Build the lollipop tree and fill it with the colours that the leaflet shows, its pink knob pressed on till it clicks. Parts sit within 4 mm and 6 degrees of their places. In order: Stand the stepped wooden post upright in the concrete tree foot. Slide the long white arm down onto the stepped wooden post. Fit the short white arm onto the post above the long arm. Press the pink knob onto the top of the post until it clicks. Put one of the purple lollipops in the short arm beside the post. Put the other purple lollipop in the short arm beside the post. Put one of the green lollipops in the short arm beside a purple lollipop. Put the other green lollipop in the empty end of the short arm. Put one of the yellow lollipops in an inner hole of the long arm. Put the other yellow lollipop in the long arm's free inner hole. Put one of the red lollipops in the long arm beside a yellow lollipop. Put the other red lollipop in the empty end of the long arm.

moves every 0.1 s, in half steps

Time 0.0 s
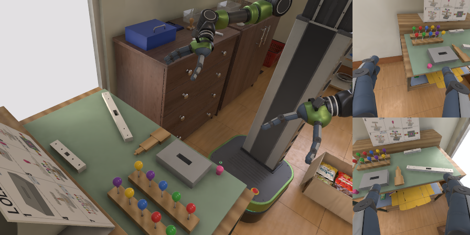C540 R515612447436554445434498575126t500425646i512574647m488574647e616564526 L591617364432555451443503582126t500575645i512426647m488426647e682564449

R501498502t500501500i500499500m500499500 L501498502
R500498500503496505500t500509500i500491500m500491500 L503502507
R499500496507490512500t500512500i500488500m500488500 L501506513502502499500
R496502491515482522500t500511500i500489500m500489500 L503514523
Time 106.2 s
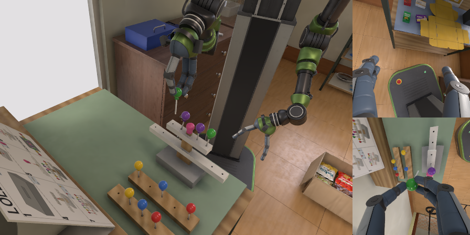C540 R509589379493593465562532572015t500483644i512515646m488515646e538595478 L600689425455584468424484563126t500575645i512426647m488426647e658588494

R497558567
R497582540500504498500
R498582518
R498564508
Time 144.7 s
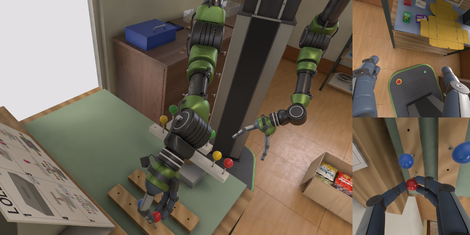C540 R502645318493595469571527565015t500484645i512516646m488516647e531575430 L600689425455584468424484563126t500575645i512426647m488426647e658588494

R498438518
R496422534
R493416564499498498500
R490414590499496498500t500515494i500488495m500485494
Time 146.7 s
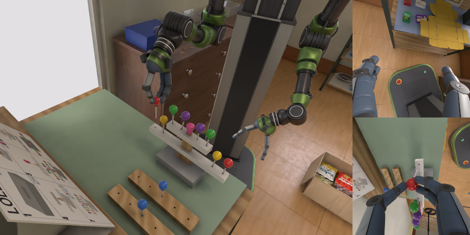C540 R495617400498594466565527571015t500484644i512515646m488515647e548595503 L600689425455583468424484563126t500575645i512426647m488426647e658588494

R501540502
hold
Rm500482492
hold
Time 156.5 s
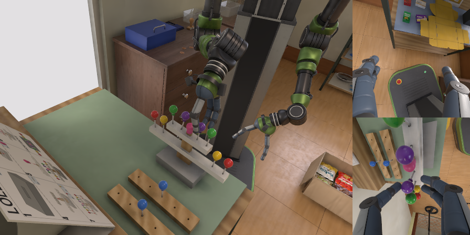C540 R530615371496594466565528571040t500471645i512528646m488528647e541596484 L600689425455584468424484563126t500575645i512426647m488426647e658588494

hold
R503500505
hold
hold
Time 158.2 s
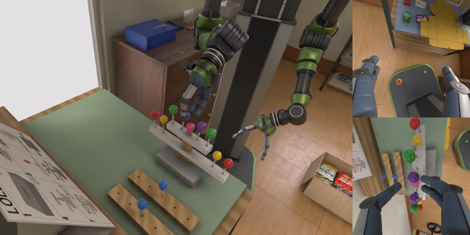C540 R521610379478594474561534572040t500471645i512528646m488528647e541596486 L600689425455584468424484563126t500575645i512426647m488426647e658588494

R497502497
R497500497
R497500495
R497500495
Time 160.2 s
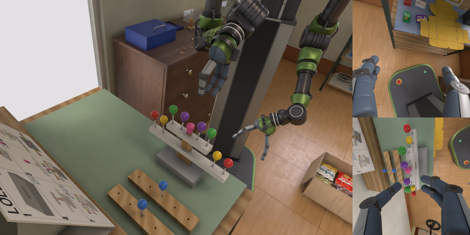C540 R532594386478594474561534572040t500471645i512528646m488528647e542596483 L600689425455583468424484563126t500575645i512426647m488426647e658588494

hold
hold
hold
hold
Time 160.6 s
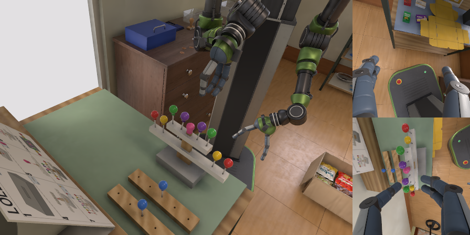C540 R532595386478594474561534572040t500471645i512528646m488528647e542596484 L600689425455584468424484563126t500575645i512426647m488426647e658588494

hold
hold
hold
hold
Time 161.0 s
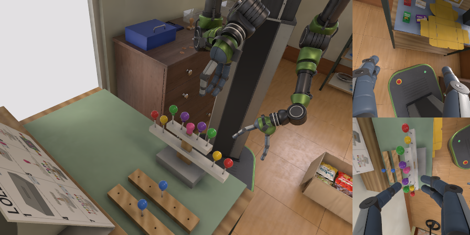C540 R532594387478594474561534572040t500471645i512528646m488528647e542596484 L600689425455583468424484563126t500575645i512426647m488426647e658588494

hold
hold
hold
hold
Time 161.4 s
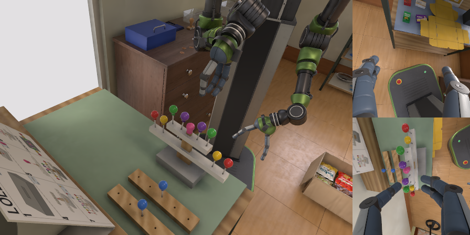C540 R532595386478594474561534572040t500471645i512528646m488528647e542596484 L600689425455584468424484563126t500575645i512426647m488426647e658588494

done
